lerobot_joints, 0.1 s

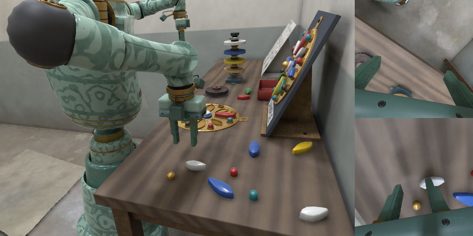R joints 93 89 -110 138 -135 86 -38, 303 -357 67, 1 0 -100, 90 -43 0, 40. L joints 113 85 -93 132 137 -118 87, 352 359 221, 1 0 -100, 0 100 0, 110. Torso joints 284. Base. Camera 281 -929 388, 1 91 -41, 100 -5 -8
{"right_j1.pos": 93.4, "right_j2.pos": 89.3, "right_j3.pos": -109.9, "right_j4.pos": 137.7, "right_j5.pos": -135.2, "right_j6.pos": 86.2, "right_j7.pos": -38.1, "right_grip.pos": 36, "left_j1.pos": 112.6, "left_j2.pos": 84.9, "left_j3.pos": -93.4, "left_j4.pos": 132.1, "left_j5.pos": 136.6, "left_j6.pos": -118.1, "left_j7.pos": 87.3, "left_grip.pos": 100, "t1.pos": 284.0, "forward.pos": 0.0, "left.pos": 0.0, "turn_left.pos": 0.0}

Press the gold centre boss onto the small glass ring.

{"right_j1.pos": 91.3, "right_j2.pos": 99.6, "right_j3.pos": -109.8, "right_j4.pos": 137.5, "right_j5.pos": -134.8, "right_j6.pos": 83.8, "right_j7.pos": -47.5, "right_grip.pos": 36, "left_j1.pos": 112.6, "left_j2.pos": 84.8, "left_j3.pos": -93.4, "left_j4.pos": 132.0, "left_j5.pos": 136.6, "left_j6.pos": -118.2, "left_j7.pos": 87.4, "left_grip.pos": 100, "t1.pos": 284.0, "forward.pos": 0.1, "left.pos": -0.1, "turn_left.pos": 0.0}
